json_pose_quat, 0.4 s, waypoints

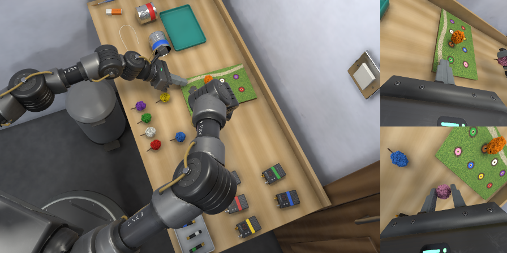R 607 -398 855, 15 6 -99, 99 7 16, 34. L 711 -242 808, 37 -73 -57, -76 -59 27, 0. Camera 183 -464 1838, 34 12 -93, 40 -92 3
{"right": {"position": [0.607, -0.398, 0.855], "rotation": [0.035, 0.679, 0.729, 0.076], "gripper": 0.034}, "left": {"position": [0.711, -0.242, 0.808], "rotation": [0.307, 0.821, -0.333, 0.348], "gripper": 0.000}}

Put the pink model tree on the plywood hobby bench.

{"right": {"position": [0.589, -0.424, 0.848], "rotation": [0.106, 0.602, 0.791, -0.010], "gripper": 0.029}, "left": {"position": [0.710, -0.243, 0.801], "rotation": [0.306, 0.825, -0.333, 0.340]}}
